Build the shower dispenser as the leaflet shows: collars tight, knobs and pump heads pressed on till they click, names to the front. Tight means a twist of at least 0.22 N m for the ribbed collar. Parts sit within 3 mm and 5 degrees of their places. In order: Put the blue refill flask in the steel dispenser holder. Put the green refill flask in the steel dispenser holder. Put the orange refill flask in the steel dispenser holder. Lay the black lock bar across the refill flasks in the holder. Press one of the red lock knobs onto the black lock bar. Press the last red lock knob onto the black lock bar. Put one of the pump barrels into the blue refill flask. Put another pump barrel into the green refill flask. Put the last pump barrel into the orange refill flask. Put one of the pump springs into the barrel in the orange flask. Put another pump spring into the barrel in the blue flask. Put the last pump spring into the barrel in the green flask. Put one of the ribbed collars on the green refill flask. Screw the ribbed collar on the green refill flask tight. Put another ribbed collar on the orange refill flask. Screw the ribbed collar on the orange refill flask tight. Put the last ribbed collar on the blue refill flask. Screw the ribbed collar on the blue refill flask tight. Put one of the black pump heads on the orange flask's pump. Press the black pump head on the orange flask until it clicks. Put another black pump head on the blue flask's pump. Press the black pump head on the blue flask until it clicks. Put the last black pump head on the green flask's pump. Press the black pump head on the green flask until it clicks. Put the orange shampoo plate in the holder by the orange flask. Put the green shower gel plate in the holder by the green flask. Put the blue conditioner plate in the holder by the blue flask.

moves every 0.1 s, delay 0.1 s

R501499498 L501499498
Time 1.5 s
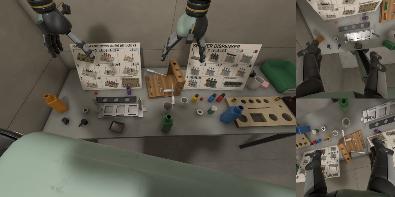C557 R535571348500600501402500519126t500425645i523574647m500574647r477574647e585496293 L428572351500600499598500480126t500576645i523426647m500426647r477426647e396483282 E512557

R501497498 L501496498
R501490499e498492501 L501489499e502491502
R501481499e499483501 L501481499e502482503
R501475498e499478501 L501476498e502477502
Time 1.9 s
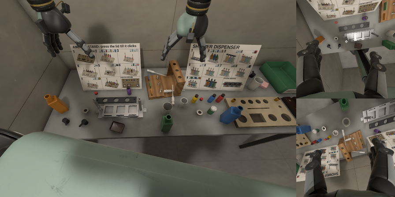C557 R535570348500600501402500519126t500425645i523574647m500574647r477574647e585495292 L428571351500600499598500480126t500576645i523426647m500426647r477426647e397483282 E512557

R501474497e498478500 L501474497e503477501
R501476498e497479500 L501475498e503478502
R501481499e498481502 L501480499e501480503
R501488499e500485503 L501488499e499484505
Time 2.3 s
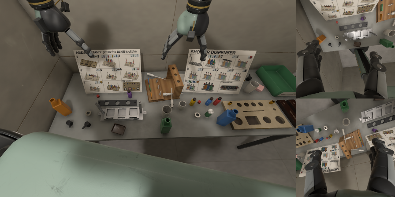C557 R535569348500600501402500519126t500425645i523574647m500574647r477574647e585495292 L428570351500600499598500480126t500576645i523426647m500426647r477426647e397483282 E512557

L500495499
hold
hold
hold
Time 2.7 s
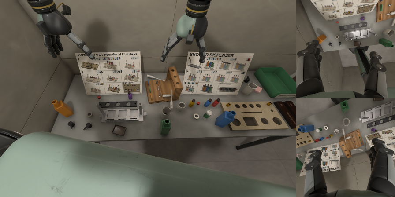C557 R535571348500600500402500519126t500425645i523574647m500574647r477574647e585496292 L428572351500600499598500480126t500576645i523426647m500426647r477426647e397483282 E512557

hold
R510506495t500502500i500498500m500498500r500498500e507500497
R520514493500501500500t500506500i500494500m500494500r500494500e516499493
R530521490500503500500t500509500i500491500m500491500r500491500e522496487
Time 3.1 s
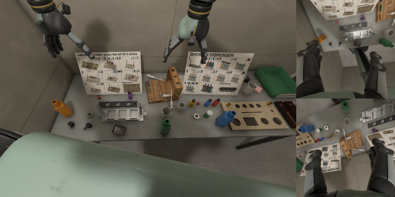C557 R539574347500600500402500520126t500427645i523571647m500571647r477571647e589495291 L428572351500600499598500480126t500576645i523426647m500426647r477426647e397483282 E512557

R536526487500503500500t500510500i500490500m500490500r500490500e525495484
R540529485500503501500t500510500i500490500m500490500r500490500e530503486
R540529486500503501500t500508500i500490500m500490500r500490500e532511489
R540530486500503500500t500506499i500489499m500489499r500489499
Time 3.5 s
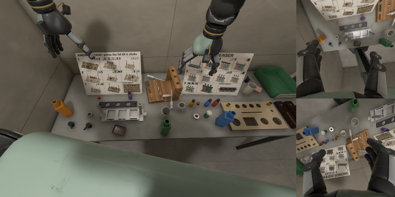C557 R555586342499600500403499525102t500439646i523558647m500558647r477558647e602496284 L428572351500600499598500480126t500576645i523426647m500426647r477426647e396483283 E512557

R540530487500503500500t500506499i500489499m500489499r500489499
R540530487500503500500t500506500i500489500m500489500r500489500
R540531486500503500500t500508499i500495500m500495500r500495500
R540530486500503500500t500509499i500496500m500496500r500496500
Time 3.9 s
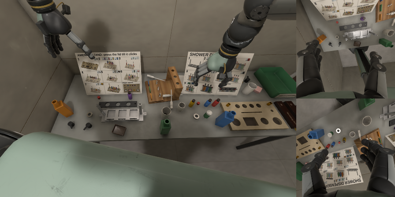C557 R573600337499600500404499529083t500445645i523546647m500546647r477546647e616505279 L428572351500600499598500480126t500576645i523426647m500426647r477426647e396483282 E512557

R540529486500503500500t500507500i500499500m500499500r500499500
R540529486500503500500t500503500i500495500m500495500r500495500
R539530486500503499500t500499500i500499500m500499500r500499500e525526486
R540530487500503499500t500502500e525530485
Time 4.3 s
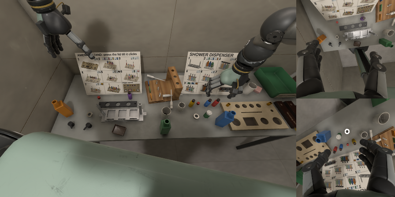C557 R590614332500600500406500534075t500451645i523543646m500543646r477543646e627515273 L428572351500600499598500480126t500576645i523426647m500426647r477426647e396483282 E512557

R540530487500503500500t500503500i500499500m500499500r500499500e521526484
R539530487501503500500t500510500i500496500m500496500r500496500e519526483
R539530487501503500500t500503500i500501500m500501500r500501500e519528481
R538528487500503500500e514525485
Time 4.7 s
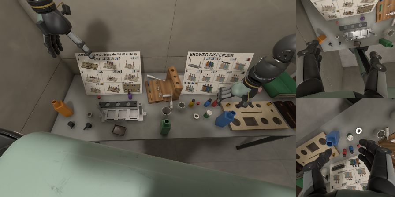C557 R608627327499600500407499538068t500456645i523541646m500541646r477541646e637527264 L428572351500600499598500480126t500576645i523426647m500426647r477426647e396483282 E512557

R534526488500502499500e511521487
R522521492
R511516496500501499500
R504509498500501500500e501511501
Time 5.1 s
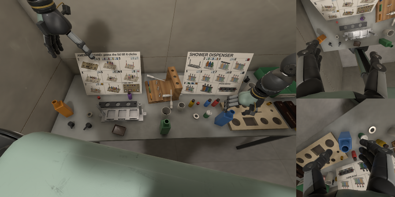C557 R618637324500600500408500540071t500455645i523544646m500544646r477544646e640534260 L428572351500600499598500480126t500576645i523426647m500426647r477426647e396484283 E512557

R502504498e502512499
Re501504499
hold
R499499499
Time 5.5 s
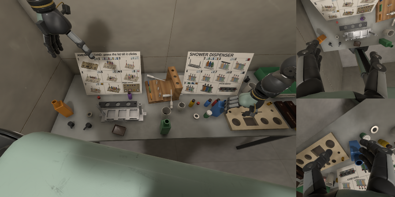C557 R619638323500600500409500540071t500455645i523544646m500544646r477544646e641536259 L428571351500600499598500480126t500576645i523426647m500426647r477426647e396483282 E512557

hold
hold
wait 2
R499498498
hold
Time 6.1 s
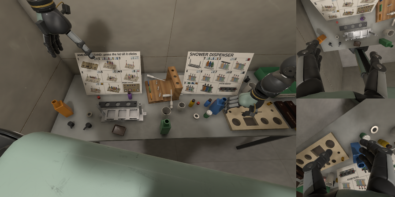C557 R619638323500600500408500540071t500455645i523544646m500544646r477544646e641535259 L428571351500600499598500480126t500576645i523426647m500426647r477426647e396483282 E512557

hold
hold
R499489502
R498480507
R496483522500498499500
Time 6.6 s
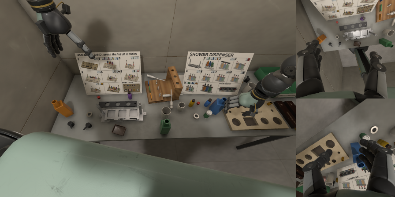C557 R619635324499600500408499540071t500455645i523544646m500544646r477544646e640534260 L428571351500600499598500480126t500576645i523426647m500426647r477426647e396483282 E512557

R493493536500497499500
R492500544500497500500
R492504541500497500500
R495508526 L500499499
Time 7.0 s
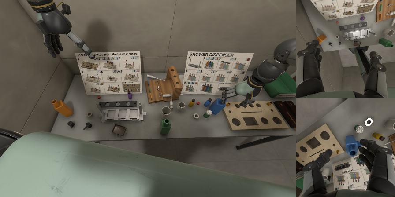C557 R616633340500600500407500537071t500455645i523544646m500544646r477544646e632533275 L428571351500600499598500480126t500576645i523426647m500426647r477426647e396483283 E512557

R497510511501499500500
R499508502501499500500
R501504500
hold
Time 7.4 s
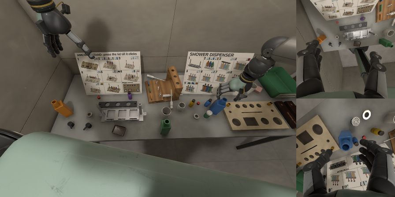C557 R615636345500600500406500535071t500455645i523544646m500544646r477544646e630535278 L428571351500600499598500480126t500576645i523426647m500426647r477426647e396483282 E512557

hold
hold
hold
hold
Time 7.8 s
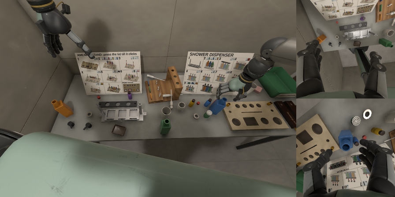C557 R615637345500600500406500535071t500455645i523544646m500544646r477544646e630535278 L428571351500600499598500480126t500576645i523426647m500426647r477426647e396483282 E512557

hold
hold
R500499498
hold
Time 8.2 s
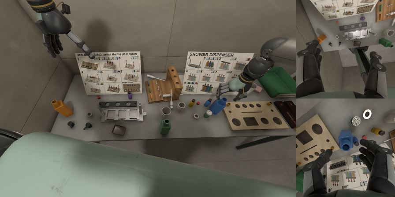C557 R615637345500600500406500535071t500455645i523544646m500544646r477544646e630535278 L428571351500600499598500480126t500576645i523426647m500426647r477426647e396483282 E512557

hold
hold
R500510498
R499521497e496508507
R500529497
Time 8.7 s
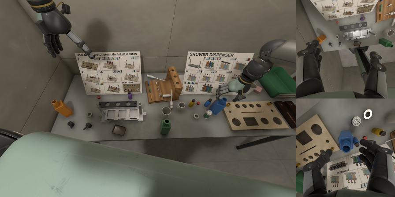C557 R615641345500600500406500535071t500455645i523544646m500544646r477544646e630537279 L428571351500600499598500480126t500576645i523426647m500426647r477426647e396483282 E512557

R500532498
R499528499
R499521499
R500510499
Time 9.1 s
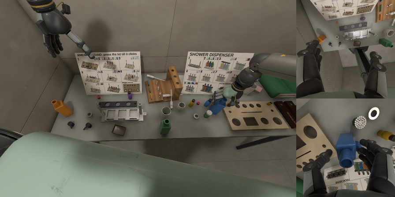C557 R615654345500600500406500535071t500455645i523544646m500544646r477544646e628543281 L428571351500600499598500480126t500576645i523426647m500426647r477426647e396483282 E512557

hold
hold
hold
Rt500502500i500498500m500498500r500498500
Rt500505500i500495500m500495500r500495500
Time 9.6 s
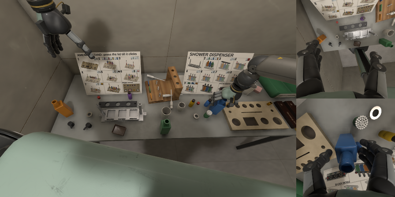C557 R615655345500600500406500535071t500455645i523544646m500544646r477544646e628544282 L428571351500600499598500480126t500576645i523426647m500426647r477426647e396483282 E512557

Rt500509500i500491500m500491500r500491500
Rt500511500i500489500m500489500r500489500
Rt500512500i500488500m500488500r500488500
Rt500501500i500499500m500499500r500499500
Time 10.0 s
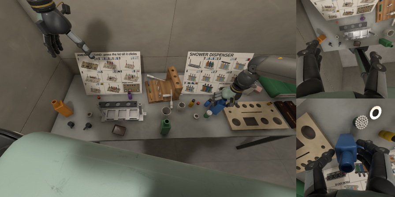C557 R615654345500600500406500535050t500465645i523533646m500533646r477533646e628544281 L428571351500600499598500480126t500576645i523426647m500426647r477426647e396483282 E512557

Rt500507499i500497500m500497500r500497500
Rt500515496i500493499m500493499r500493499
Rt500524493i500488498m500487498r500487498
Ri500488497m500488497r500488497
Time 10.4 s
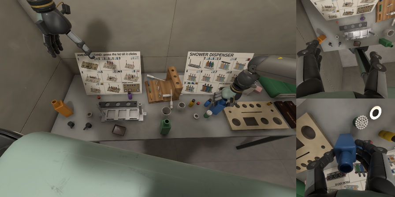C557 R615655345500600500406500535045t500468644i523531647m500531647r477531647e628544281 L428571351500600499598500480126t500576645i523426647m500426647r477426647e396483282 E512557

Rt500523493i500486497m500486497r500486497
Rt500523493
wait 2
R500489499
R500478499
R499467499
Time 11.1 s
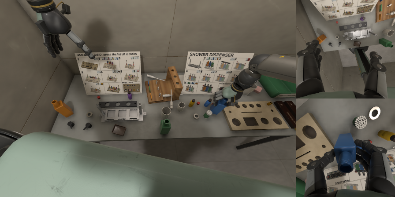C557 R615650345500600500406500535044t500469644i523530646m500531646r477531646e629542280 L428571351500600499598500480126t500576645i523426647m500426647r477426647e396483282 E512557

R497460498
R489459495e500478496
R478463490
R468471486
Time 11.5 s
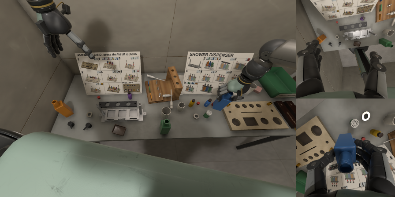C557 R610634343500600501406500535044t500469644i523530646m500530646r477531646e631533277 L428572351500600499598500480126t500576645i523426647m500426647r477426647e396483282 E512557

R462479484
R459482483
R459483483499500500500
R463484485e492489507
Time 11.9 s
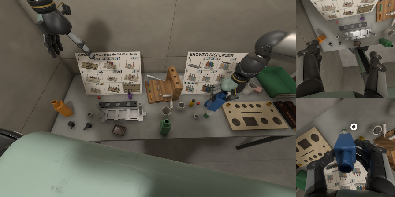C557 R593626336500600501406500535044t500469644i523530646m500530646r477531646e630530277 L428572351500600499598500480126t500576645i523426647m500426647r477426647e396483283 E512557

R466485486e489484508
R473488488e489483507
R482491491e492489505
R491495495
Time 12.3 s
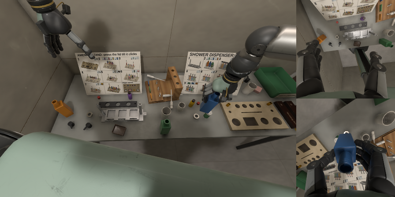C557 R581620331501600500406500535044t500469644i523530646m500530646r477531646e627523279 L428571351500600499598500480126t500576645i523426647m500426647r477426647e397483282 E512557

hold
hold
hold
hold
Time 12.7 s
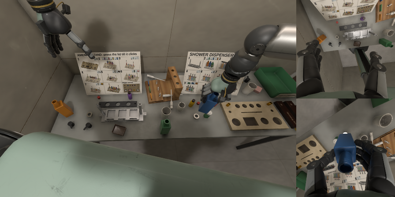C557 R581620331500600500406500535044t500469644i523530646m500530646r477531646e626523279 L428571351500600499598500480126t500576645i523426647m500426647r477426647e396483282 E512557

hold
B500499503
B499497512
B498494524
B497491537
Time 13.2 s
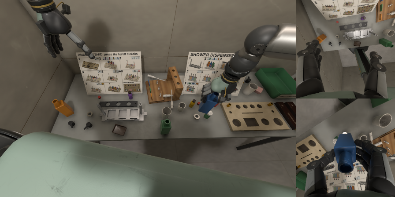C557 R581620331500600500406500535044t500469644i523530646m500530646r477531646e626523280 L428571351500600499598500480126t500576645i523426647m500426647r477426647e396483281 E512557

B497489548
B496487558
B496484566
B496483572
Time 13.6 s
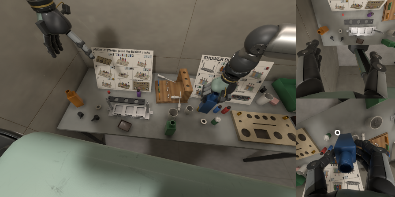C557 R581620331500600500406500535044t500469644i523530646m500530646r477531646e626523281 L428571351500600499598500480126t500576645i523426647m500426647r477426647e396483279 E512557

B496482574
B495482575
B495482575
B496483572
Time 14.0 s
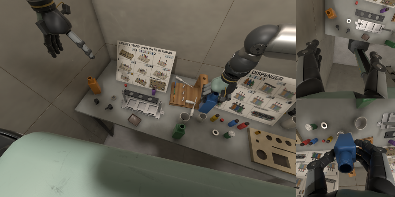C557 R581620331500600500406500535044t500469644i523530646m500530646r477531646e625523282 L428571351500600499598500480126t500576645i523426647m500426647r477426647e395483279 E512557

B496485565
B496487557
B497489547
B498491537
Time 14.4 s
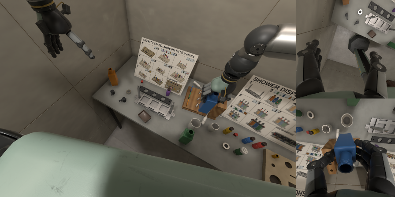C557 R581620331500600500406500535044t500469644i523530646m500530646r477531646e626523281 L428571351500600499598500480126t500576645i523426647m500426647r477426647e396483281 E512557

B498494523
B499498511
hold
hold
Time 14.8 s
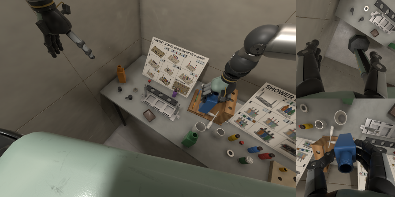C557 R581620331500600500406500535044t500469644i523530646m500530646r477531646e626523279 L428571351500600499598500480126t500576645i523426647m500426647r477426647e396483283 E512557

hold
hold
hold
R491495502500501500500
